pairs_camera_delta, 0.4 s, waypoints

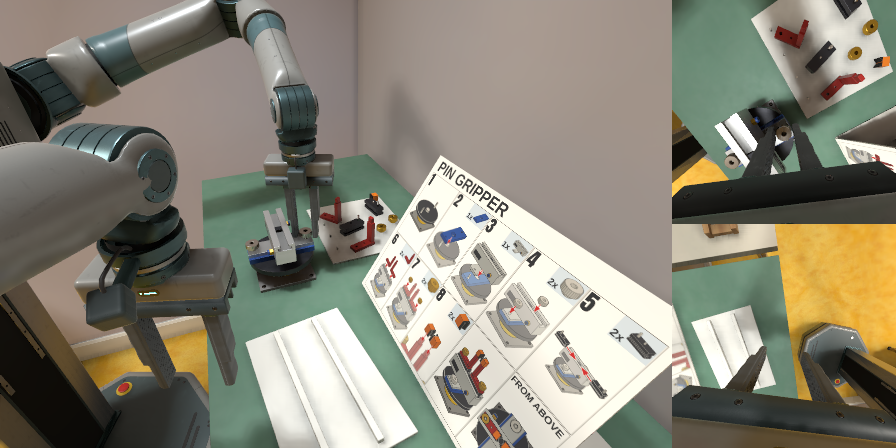R -163 174 421, 3 83 55, -100 4 -1, 64. L -66 13 766, 3 83 55, 100 2 -8, 32. Base. Camera 519, -3 -84 -55

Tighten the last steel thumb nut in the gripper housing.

R: position x=+0 y=+0 z=+0 | L: position x=+0 y=+0 z=+0 rotation rx=+0.2 ry=+5.9 rz=+3.7 grip=-31 | base forward=+0 left=+0 turn_left=+0.0
